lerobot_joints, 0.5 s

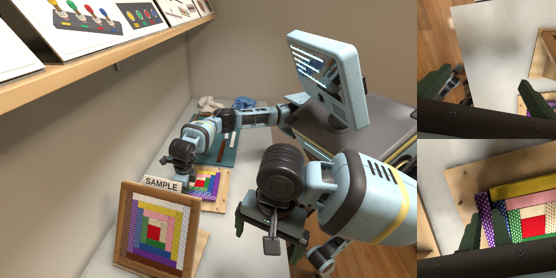R joints 126 22 -83 64 -96 96 75, 663 -170 41, 4 -3 -100, -54 -84 1, 19. L joints 159 31 -106 77 -63 99 80, 580 210 226, 0 -1 -100, 60 -80 0, 110. Torso joints 260. Base. Camera 779 404 666, -30 -78 -55, -92 38 -3
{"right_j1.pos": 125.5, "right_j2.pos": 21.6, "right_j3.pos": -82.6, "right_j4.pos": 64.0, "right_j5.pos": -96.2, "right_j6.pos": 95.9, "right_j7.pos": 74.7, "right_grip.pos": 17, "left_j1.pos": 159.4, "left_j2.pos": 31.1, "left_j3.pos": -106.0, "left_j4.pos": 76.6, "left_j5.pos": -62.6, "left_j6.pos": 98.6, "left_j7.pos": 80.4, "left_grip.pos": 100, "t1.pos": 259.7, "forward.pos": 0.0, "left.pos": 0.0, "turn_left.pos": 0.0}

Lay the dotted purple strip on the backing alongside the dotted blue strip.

{"right_j1.pos": 125.2, "right_j2.pos": 22.1, "right_j3.pos": -82.7, "right_j4.pos": 64.7, "right_j5.pos": -96.3, "right_j6.pos": 95.6, "right_j7.pos": 74.8, "right_grip.pos": 31, "left_j1.pos": 159.4, "left_j2.pos": 31.1, "left_j3.pos": -106.0, "left_j4.pos": 76.6, "left_j5.pos": -62.6, "left_j6.pos": 98.6, "left_j7.pos": 80.4, "left_grip.pos": 100, "t1.pos": 259.7, "forward.pos": 0.0, "left.pos": 0.0, "turn_left.pos": 0.0}
